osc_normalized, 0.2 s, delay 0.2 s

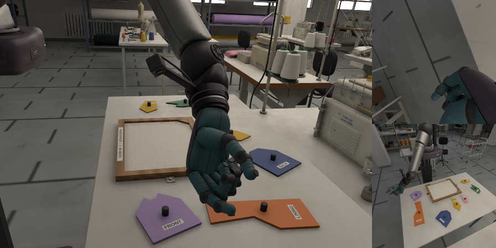R 460 -526 212, 22 -97 -8, -41 -1 -91, 24, tips 15 19 124, 15 73 125, 7 44 75, -10 40 66, -22 39 60. Base. Camera 310 -785 427, 27 87 -40, 96 -27 4

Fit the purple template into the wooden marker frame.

[0.117, 0.033, -0.078, 0.145, -0.149, 0.093, 0.49, 0.000, 0.000, 0.000, 0.000, 0.000, 0.000, 0.000, 0.000, 0.000, 0.000, 0.000, 0.000, 0.000, 0.000, 0.000, 0.000, 0.000, 0.000]
